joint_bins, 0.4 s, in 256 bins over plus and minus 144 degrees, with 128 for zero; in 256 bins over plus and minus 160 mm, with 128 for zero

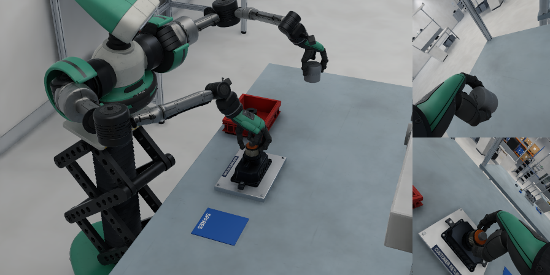R joints 106 24 -92 98 -111 64 -130, 529 62 112, -1 0 -100, 86 52 -1, 41, tips 15 19 124, 24 74 126, 7 75 126, -10 43 56, -22 42 50. L joints 139 82 -118 102 60 -95 80, 486 516 168, 0 0 -100, -41 -91 0, 50, tips 15 -14 124, 24 -79 125, 6 -80 126, -10 -43 56, -22 -41 51. Torso joints 218. Base. Camera 1356 -1235 1151, -51 66 -55, 80 60 -2

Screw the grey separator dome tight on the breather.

133 133 131 130 134 131 125 186 128 117 128 128 140 128 128 139 128 128 126 132 129 126 132 124 115 131 129 136 117 150 93 128 128 128 128 128 128 128 128 128 128 128 128 128 128 128 129 128 128 128
